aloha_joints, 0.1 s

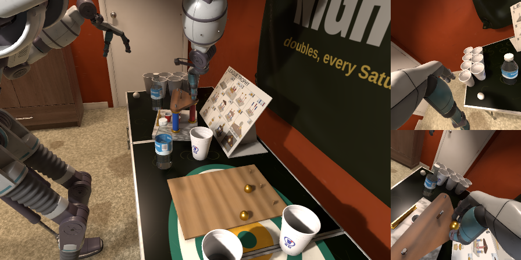R joints 137 1 -146 99 55 4 58, 640 167 182, 1 2 -100, 23 97 2, 31, tips 21 33 153, 33 84 154, 9 84 155. L joints -15 31 62 143 48 -90 22, 314 582 283, 2 2 -100, -87 -50 -3, 119, tips 21 14 152, 30 -130 154, 6 -130 154. Torso joints 476. Base. Camera 333 -846 624, 26 81 -52, 96 -28 5
[-0.259, 0.543, 1.077, 2.495, 0.830, -1.570, 0.376, 1.00, 0.021, 0.014, 0.152, 0.030, -0.130, 0.154, 0.006, -0.130, 0.154, 2.396, 0.023, -2.550, 1.730, 0.956, 0.078, 1.018, 0.26, 0.021, 0.033, 0.153, 0.033, 0.084, 0.154, 0.009, 0.084, 0.155, 0.476, 0.000, 0.000, 0.000]

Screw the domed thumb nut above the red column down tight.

[-0.255, 0.548, 1.087, 2.499, 0.840, -1.576, 0.380, 1.00, 0.021, 0.014, 0.152, 0.030, -0.130, 0.154, 0.006, -0.130, 0.154, 2.395, 0.051, -2.520, 1.750, 1.016, 0.020, 0.971, 0.14, 0.021, 0.038, 0.153, 0.033, 0.074, 0.154, 0.009, 0.074, 0.155, 0.473, 0.000, 0.000, 0.000]
